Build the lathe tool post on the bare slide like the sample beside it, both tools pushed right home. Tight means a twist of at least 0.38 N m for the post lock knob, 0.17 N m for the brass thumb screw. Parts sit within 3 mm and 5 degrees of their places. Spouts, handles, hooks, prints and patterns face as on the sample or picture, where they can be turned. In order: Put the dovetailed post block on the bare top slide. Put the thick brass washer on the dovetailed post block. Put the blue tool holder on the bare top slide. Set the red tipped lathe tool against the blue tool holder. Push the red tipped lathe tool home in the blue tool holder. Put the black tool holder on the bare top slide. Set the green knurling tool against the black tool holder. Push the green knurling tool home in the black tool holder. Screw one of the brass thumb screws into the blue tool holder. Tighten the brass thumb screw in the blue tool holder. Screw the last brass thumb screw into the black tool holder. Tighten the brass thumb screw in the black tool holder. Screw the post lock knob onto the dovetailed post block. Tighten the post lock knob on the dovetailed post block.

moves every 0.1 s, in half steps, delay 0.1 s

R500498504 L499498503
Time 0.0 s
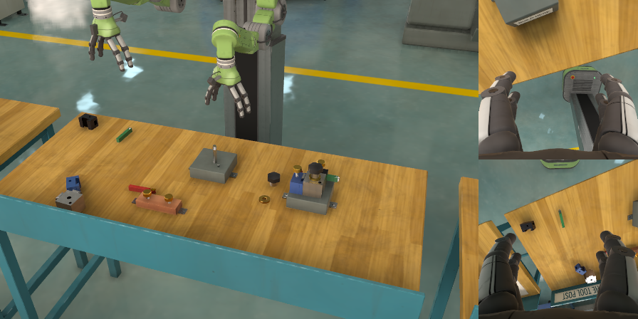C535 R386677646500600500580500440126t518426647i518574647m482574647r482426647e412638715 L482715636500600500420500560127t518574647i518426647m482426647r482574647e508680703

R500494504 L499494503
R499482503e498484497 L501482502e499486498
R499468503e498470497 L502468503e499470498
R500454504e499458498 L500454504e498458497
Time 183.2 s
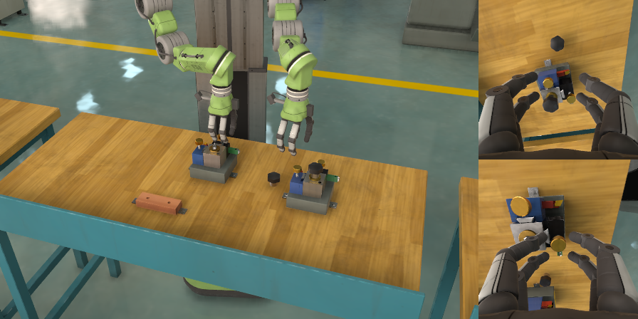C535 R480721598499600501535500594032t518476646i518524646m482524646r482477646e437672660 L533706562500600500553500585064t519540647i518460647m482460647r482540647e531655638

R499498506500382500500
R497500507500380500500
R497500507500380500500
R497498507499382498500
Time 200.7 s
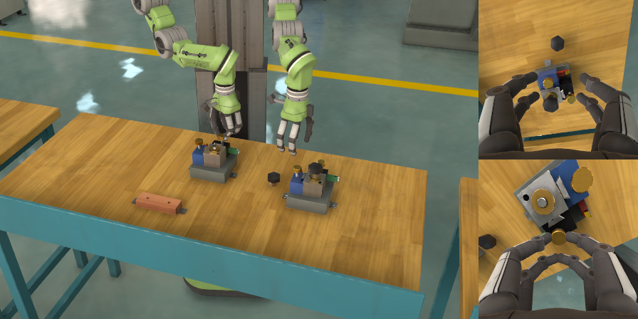C535 R482721601500600500442500581017t518484646i518518646m482504641r482495641e436669661 L533706562500600500553500585064t519540647i518460647m482460647r482540647e531655638

R501498483500620500500
R497498483498622501500
R493498485498622501500
R490498488500620500500
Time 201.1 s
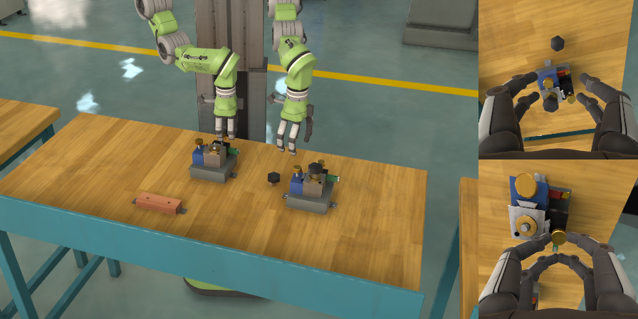C535 R483721597500600500526500597017t518484646i518518646m482504641r482495641e438672658 L533706562500600500553500585064t519540647i518460647m482460647r482540647e531655638

R486498490500620500500
R483498492500622500500
R481496496500620500500
R481496500500620500500
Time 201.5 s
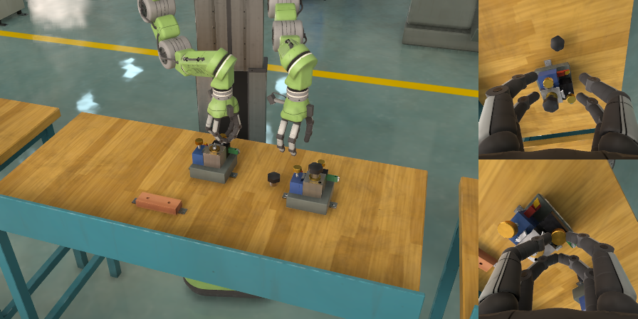C535 R480722594500600501591499541017t518484646i518518646m482504641r482495641e439676657 L533706562500600500553500585064t519540647i518460647m482460647r482540647e531655638

R482498504498622501500
R481498507501618502500i499453467m500468477
R485498510501606502500
R488498510500588500500i499453467
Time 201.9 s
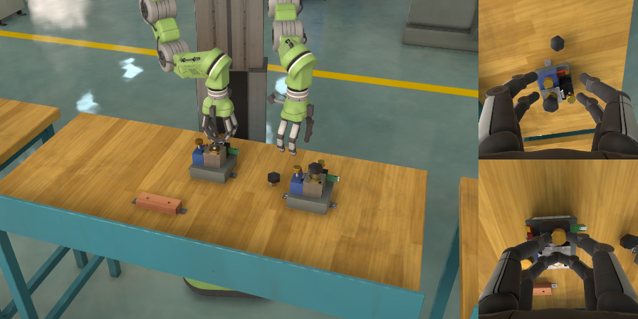C535 R477721594500600500590500456017t518485646i518518646m482504641r482495641e438679658 L533706562500600500553500585064t519540647i518460647m482460647r482540647e531655638

R493496507500552500500t501533480i499453467
R495496503500520500500i498453467
Ri498453467
Ri498453467
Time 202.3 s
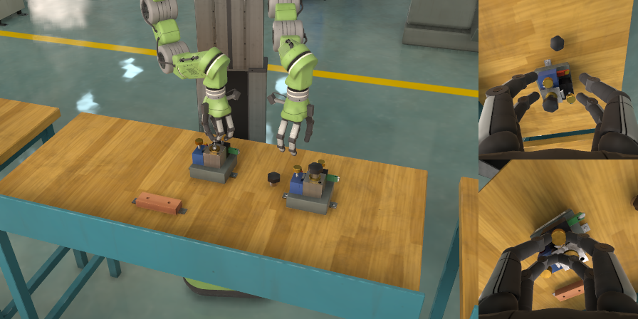C535 R475721596500600500565500424017t517484646i518518646m482504641r482495641e437681659 L533706562500600500553500585064t519540647i518460647m482460647r482540647e531655638

R497498499500504500500i498453467
R497498502500516500500i498453467
R493496504500526500500i498453467
R494498501500522500500i498453467
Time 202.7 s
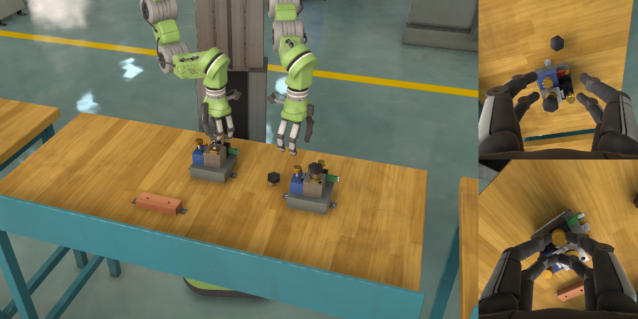C535 R475721596500600500561500421017t518485646i518518646m482504641r482495641e437681659 L533706562500600500553500585064t519540647i518460647m482460647r482540647e531655638

Ri498453467
Ri497453468
Rt502533481i497453468
Rt501526487i498462478m500475484r500525484
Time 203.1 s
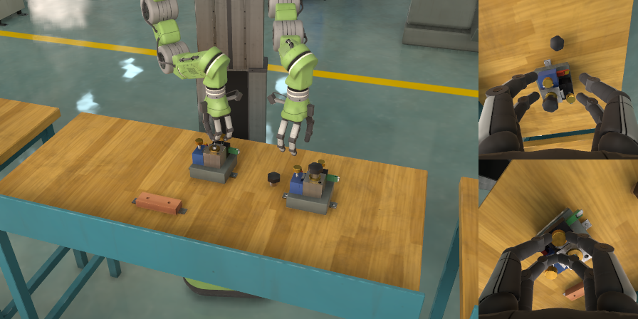C535 R475721596500600500553500415017t517485646i518518646m482504641r482495641e437681659 L533706562500600500553500585064t519540647i518460647m482460647r482540647e531655638

R494496499t500509497i499485495m500490496r500509496
Rt499500500i500500501m500500501r500500501 L495500503
R496496500t500499500i500501500m500501500r500499500 L485508510500498500500
R496494500t500499499i500501499m500501499r500499499 L470522516500494500500
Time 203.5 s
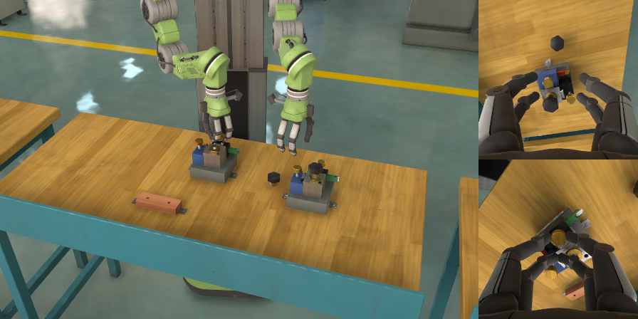C535 R475721596500600500553500415020t517483646i518519647m482505643r482494642e437681659 L533706562500600500553500585064t519540647i518460647m482460647r482540647e531655638

R497480502500502500500t500499499i500502499m500501499r500499499e502484499 L457542525500486500500
R494464501500504500500t500495500i500505500m500508501r500493501e501474497 L448558530500482500500
R475458490500514500500t501488500i500510500m500518503r500483503e500468496 L453570527500480500500
R454460475500526500500t501484501i500514500m500524504r500477504e496464493 L462576522500480500500
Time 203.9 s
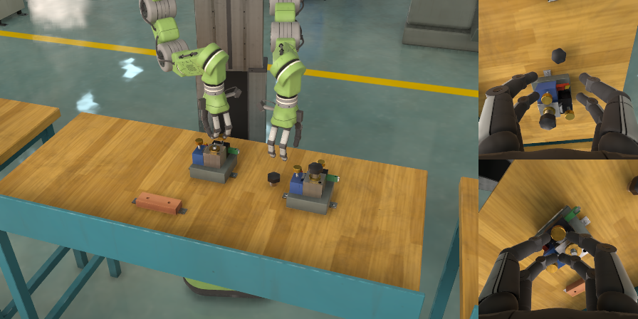C535 R474718596500600500552500415024t517481646i518521647m482507642r482492642e437678659 L526713565500600500547500588064t519540647i518460647m482460647r482540647e529658643

R434468463500532500500t501482500i500517500m500525503r500475503e495462492 L476568515498484501500
R427476459500534500500t500487501i500514500m500520502r500480502e494464490 L486550508498492501500
R423482456500536500500t500493500e493468485 L493526504
R423484456498536501500m500507500r500493500e494478480
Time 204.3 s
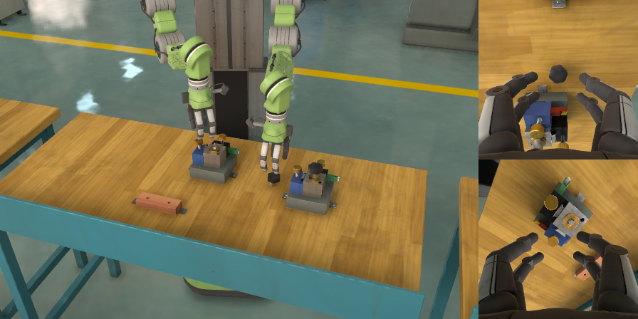C535 R462710589501600500532500405063t518460647i518539647m482536647r482464647e436671657 L520729569500600500536500593064t519540647i518460647m482460647r482540647e529663646

R421488457499536503500
R421490457499534503500 L501498502500498500500
R421492457498534501500
R421494457498536501500
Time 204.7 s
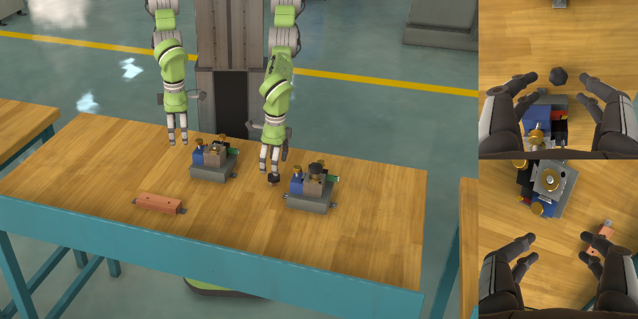C535 R445708579501600500506500400069t518458647i518543647m482543647r482457647e434667652 L519730570500600500535500594064t519540647i518460647m482460647r482540647e529663646

R423494456500536500500
R423496456500536500500
R424496458499532503500
R429496462499528503500 L499498503
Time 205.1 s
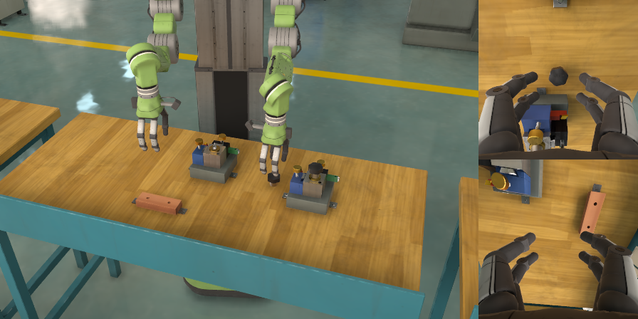C535 R431707571501600501483501401069t518458647i518543647m482543647r482457647e431667643 L519730569500600500535500594064t519540647i518460647m482460647r482540647e529663646

R443496470498518501500
R457498477498508501500
R479498489
R494498499
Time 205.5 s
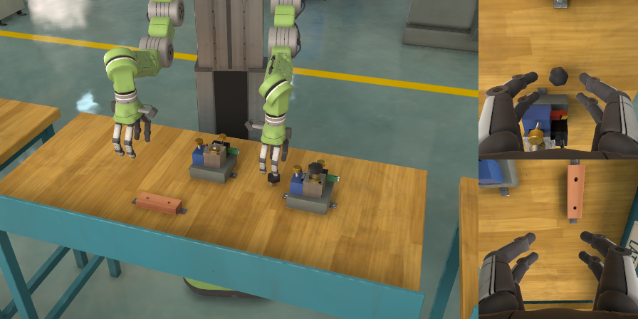C535 R417707563501600501467501406069t518458647i518543647m482543647r482457647e427666635 L519730569500600500535500594064t519540647i518460647m482460647r482540647e529663646

hold
R501498502
R501498502
hold
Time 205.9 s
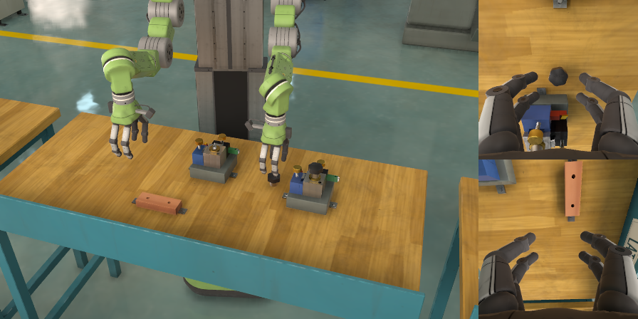C535 R415707562500600500466500406069t518458647i518543647m482543647r482457647e427666635 L519730570500600500535500594064t519540647i518460647m482460647r482540647e529663646

L500502500
L498504501
hold
hold
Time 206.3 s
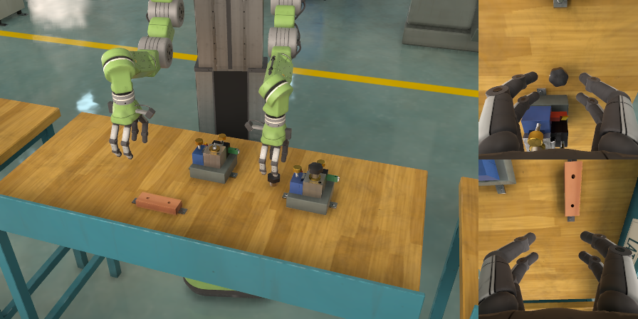C535 R415707562500600500466500406069t518458647i518543647m482543647r482457647e427666635 L519730569500600500535500594064t519540647i518460647m482460647r482540647e528664646

hold
L502512503t500495500i500505500m500505500r500496500
L504526502i500510500m500510500r500490500
L504536502t500495500i500505500m500505500r500495500
L501538502t500494500i500505500m500505500r500495500
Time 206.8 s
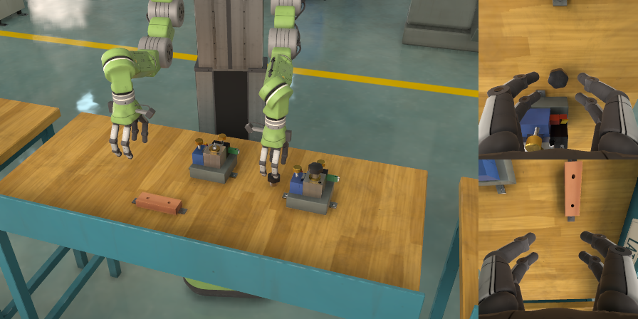C535 R415707562500600500466500406069t518458647i518543647m482543647r482457647e427666635 L519733569500600500535500594056t519536647i518464647m482464647r482536647e529665646

L501534502t500498500i500501500m500501500r500499500
L501526502t500491498i500514497m500514497r500487497
L500516504t500497500i500502500m500503500r500498500
Lt500492498i500510498m500510498r500491498
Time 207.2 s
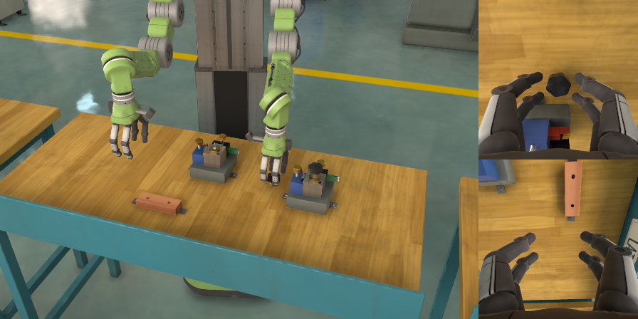C535 R415707562500600500466500406069t518458647i518543647m482543647r482457647e427666635 L520740569500600500535499594045t519531647i518470646m482471646r482530646e528667645

Lt500502500i500496501m500496501r500504501
Lr500503501
Lt500499501i500501501m500501501r500500501
Lt500491501i500509501m500509501r500492501
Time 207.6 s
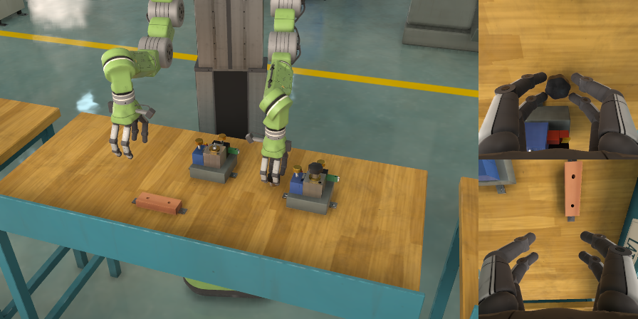C535 R415707562500600500466500406069t518458647i518543647m482543647r482457647e427666635 L519741570500600500535500594037t519527646i518474646m482475646r482526646e528667645

L501500502t500489500i500512500m500512500r500488500
Lt500497500i500502500m500502500r500498500
Lt500490497i500515495m500515495r500485495
Lt500478490i500531484m500531484r500469485
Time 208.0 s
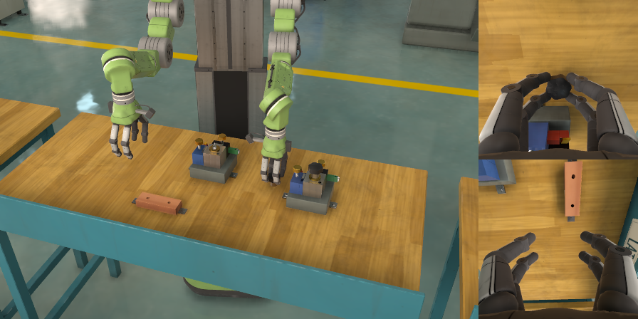C535 R415707562500600500466500406069t518458647i518543647m482543647r482457647e427666635 L520741570500600500535500594024t519520647i518480647m482481647r482520647e529667645

Lt500467482i500544471m500544471r500456472
Lt499473486i500537478m500536479r500464479
Lt498479490i500530484m500529484r500470484
Lt498481491i500529485m500528485r500471485
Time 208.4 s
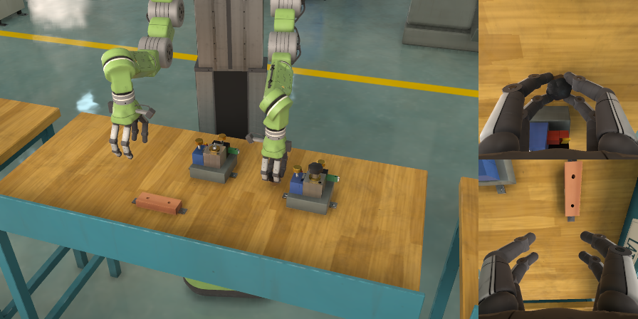C535 R415707562500600500466500406069t518458647i518543647m482543647r482457647e427666635 L520741570500600500535500594015t520515645i518485645m482486645r482516645e529667645

L500500500r500472486
hold
Lt498482491i500528486m500527486
hold
Lr500473486
L499494503
L498478504500492500500
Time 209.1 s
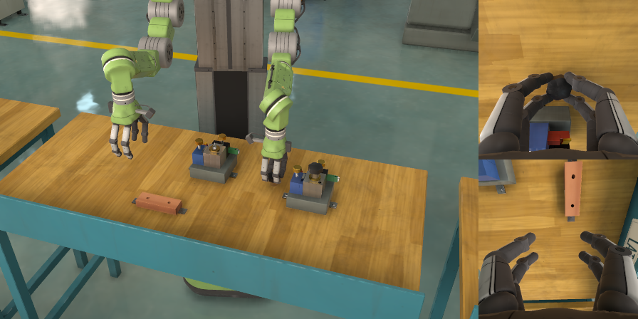C535 R415707562500600500466500406069t518458647i518543647m482543647r482457647e427666635 L519742569500600500535500594016t520516645i518485645m482486645r482516645e528667645

L493458504500480500500r500472486
L480438510500456500500
L463426516500434500500
L444422521500420500500t498479490i500532483m500531483r500468483
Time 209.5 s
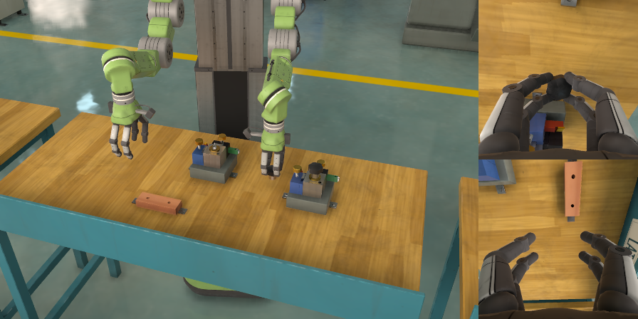C535 R415707562500600500466500406069t518458647i518543647m482543647r482457647e427666635 L518736570500600500525500597016t520516645i518485645m482486645r482516645e528664647

L433426525500416500500t498476487i500535479m500534479r500465479e490474506
L424434529501414502500t498473485i500539476m500538476r500462476e488490503
L416444531503414501500i500538476m500537476e486496497
L410454530503414501500e483496492
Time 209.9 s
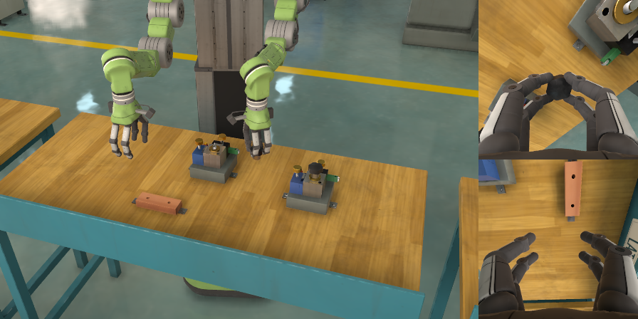C535 R415707562500600500466500406069t518458647i518543647m482543647r482457647e427666635 L504718575501600499461501592015t520515645i518485645m482486645r482516645e527659649

L407464532501414502500t498474486r500462477e480496491
Re501494502 L408480534501416502500e478498490
L412492534501422502500e476492489
L430506527501448502500
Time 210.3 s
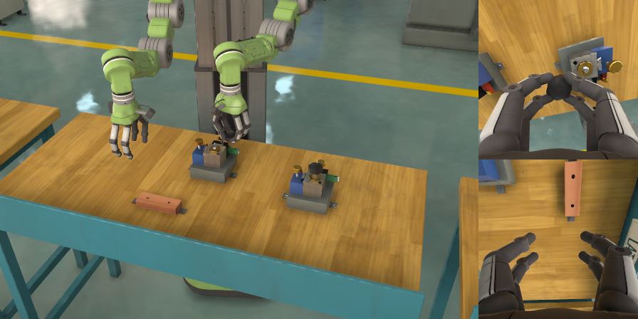C535 R415707562500600500466500406069t518458647i518543647m482543647r482457647e427666635 L485711581501600500415501552015t520515645i518485645m482486645r482516645e523658648

L449512520501474502500
L474510511t498477488i500535480m500534480r500466480
Lt498483492i500527487m500526487r500473487
hold
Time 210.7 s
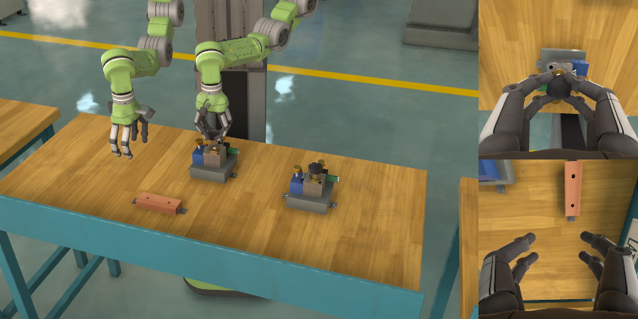C535 R415707562500600500466500406069t518458647i518543647m482543647r482457647e427665635 L473713586500600500404500529015t520515645i518485645m482486645r482516645e519657647

Li500527486
Lt498482492i500528486m500527486
hold
L501502502
